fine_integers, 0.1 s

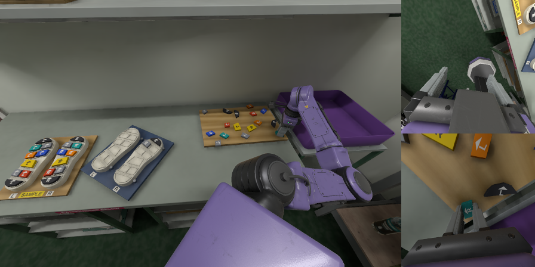R 63 -698 872, 0 0 -100, 23 -97 0, 23. L 484 332 1131, 0 0 -100, 0 -100 0, 94. Base. Head -54 48. Camera 96 -64 1416, 39 -54 -75, -81 -59 0
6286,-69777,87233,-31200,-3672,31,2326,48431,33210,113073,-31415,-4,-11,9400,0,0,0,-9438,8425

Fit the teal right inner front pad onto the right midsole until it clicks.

6371,-69726,88119,-31208,-3647,31,29,48437,33227,113059,-31414,-9,-14,9400,-3,0,2,-9431,8420
